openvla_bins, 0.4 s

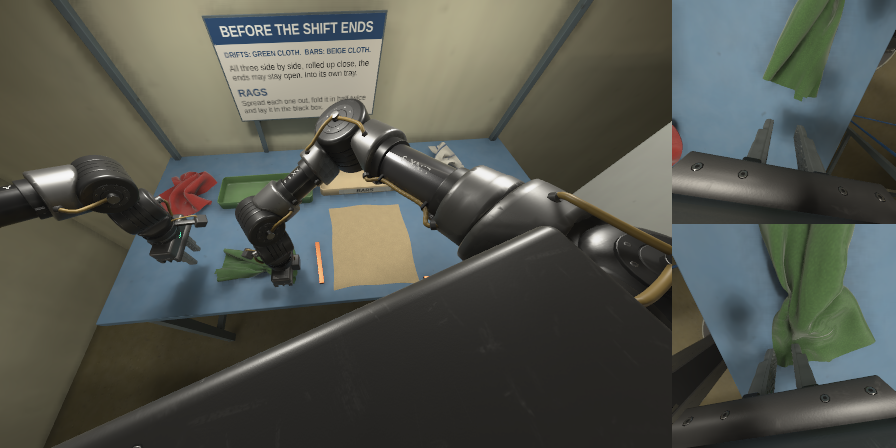R -142 156 678, 0 54 84, -9 -84 53, 22. L -401 86 630, 0 54 84, 10 84 -54, 30. Base. Head -23 57. Camera 669, 0 -54 -84

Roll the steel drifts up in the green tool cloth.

127 127 129 128 128 126 37 128 128 128 128 128 128 69 128 128 128 128 128
